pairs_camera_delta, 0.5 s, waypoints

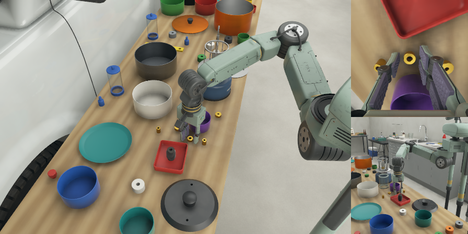R 54 71 1090, 1 70 71, -83 -39 40, 35. Base. Camera 847, -1 -70 -71

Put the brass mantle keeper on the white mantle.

position x=+0 y=+1 z=+1 rotation rx=+0.0 ry=+0.4 rz=-0.4 grip=-17 | base forward=+0 left=+0 turn_left=+0.0
